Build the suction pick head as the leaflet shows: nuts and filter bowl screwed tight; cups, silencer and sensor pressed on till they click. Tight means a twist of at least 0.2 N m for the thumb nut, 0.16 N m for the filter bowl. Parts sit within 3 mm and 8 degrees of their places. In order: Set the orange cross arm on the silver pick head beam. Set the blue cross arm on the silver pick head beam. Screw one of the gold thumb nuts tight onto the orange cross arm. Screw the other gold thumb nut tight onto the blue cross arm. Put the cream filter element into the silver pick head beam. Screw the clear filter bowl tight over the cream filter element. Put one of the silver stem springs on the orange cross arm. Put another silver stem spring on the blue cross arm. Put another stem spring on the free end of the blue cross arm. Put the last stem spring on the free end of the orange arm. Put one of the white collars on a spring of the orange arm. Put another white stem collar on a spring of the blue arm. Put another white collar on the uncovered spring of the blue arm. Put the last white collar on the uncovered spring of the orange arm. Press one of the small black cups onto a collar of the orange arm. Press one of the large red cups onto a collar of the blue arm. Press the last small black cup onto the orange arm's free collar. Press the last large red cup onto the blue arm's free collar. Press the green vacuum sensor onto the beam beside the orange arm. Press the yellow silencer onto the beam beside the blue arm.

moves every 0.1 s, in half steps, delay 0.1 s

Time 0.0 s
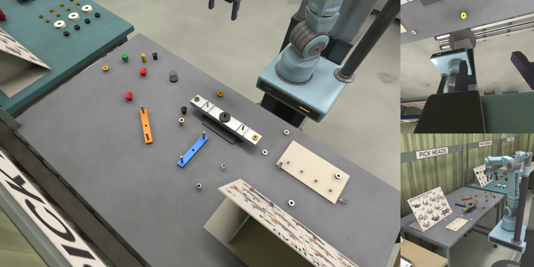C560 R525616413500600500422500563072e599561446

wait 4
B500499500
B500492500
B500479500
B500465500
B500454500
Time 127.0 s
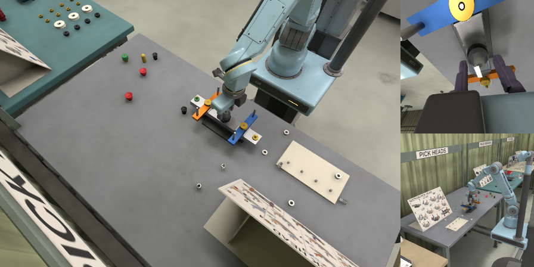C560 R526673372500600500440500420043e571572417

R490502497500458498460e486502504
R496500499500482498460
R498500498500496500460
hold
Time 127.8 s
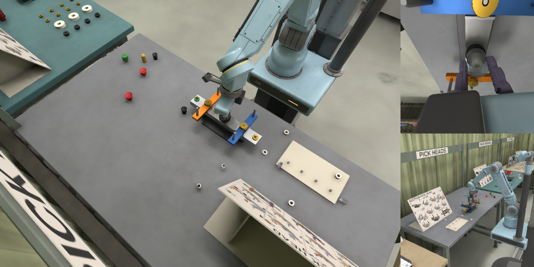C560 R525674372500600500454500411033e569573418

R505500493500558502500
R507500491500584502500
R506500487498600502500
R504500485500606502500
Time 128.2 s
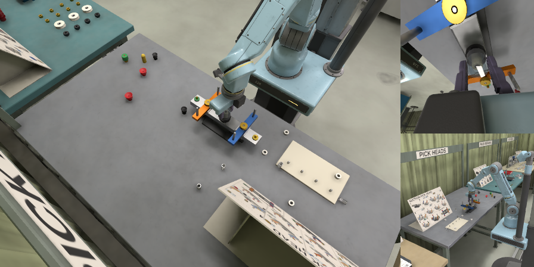C560 R527674371500600500413500450033e573573415

R502500486500610502500e528510468
R498500484500614502500
R494500485500612502500
R492500487501610504500
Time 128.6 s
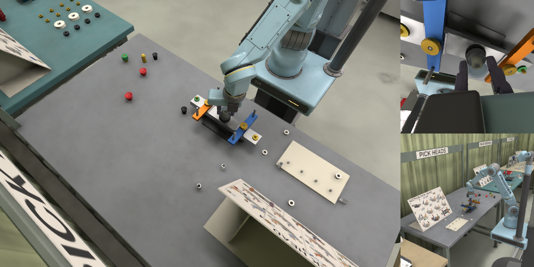C560 R527674367501600500405501531032e578575408

R490500487501612504500
R487500490500612502500
R485500494502612502500e528524456
R483500496502610502500
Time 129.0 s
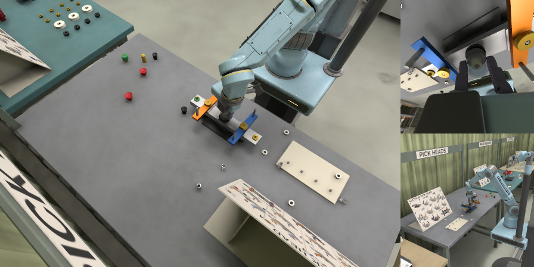C560 R525674365501600499459501591032e583579401

R484500500503612504500
R484500502503610504500
R485500506502610502500
R487500508502610502500e530538454
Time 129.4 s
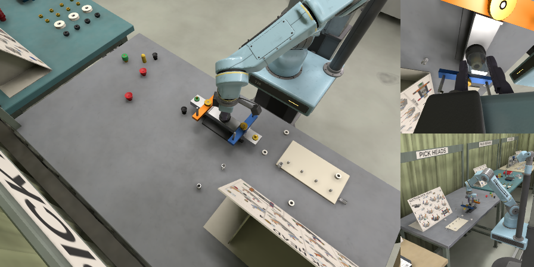C560 R521674365501600499541501591032e588585392

R489500511502608502500e532542451
R492500513502610502500
R494500515502610502500
R498500514502608502500
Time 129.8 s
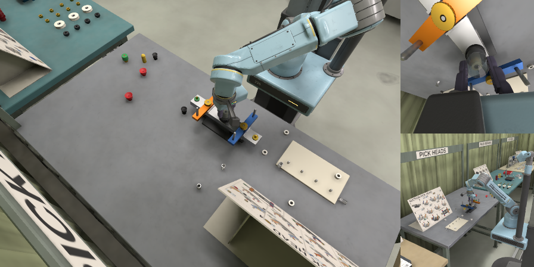C560 R519674367500600499595500531032e594594382

R500500516502610502500
R504500516500612502500
R506500513500610502500
R509500511500608502500e527566456
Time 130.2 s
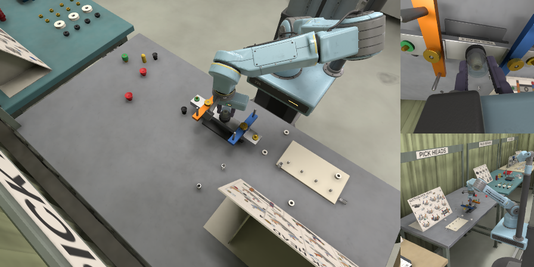C560 R519674371501600500586499449032e599605374

R511498509500608502500
R513498506500610502500
R515498504500612502500
R514498500500610502500
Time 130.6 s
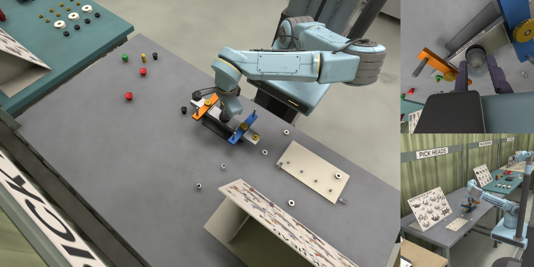C560 R522674372501600499520499402032e603619366

R514498498500606502500
R513498494503602504500
R511498494503590504500e505578475
R507498493500570502500e499576478
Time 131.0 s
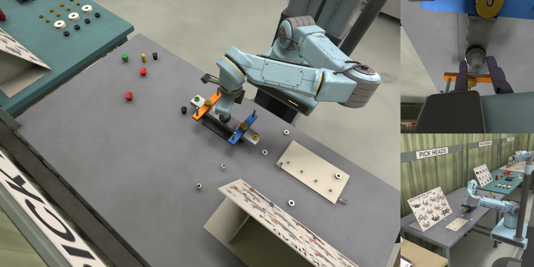C560 R525674372500600500448500415032e605635360

R505498495500544502500e492560485
hold
R500498498
hold
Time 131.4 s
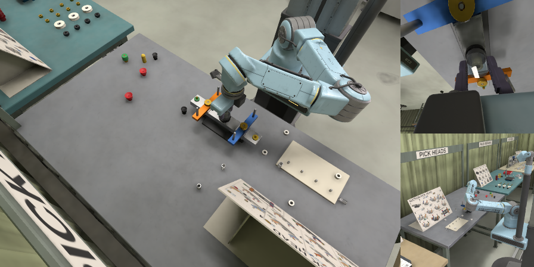C560 R526674371500600500432500427032e604642358

hold
R500498498500500500511
hold
R500500498500498502500
R498500498
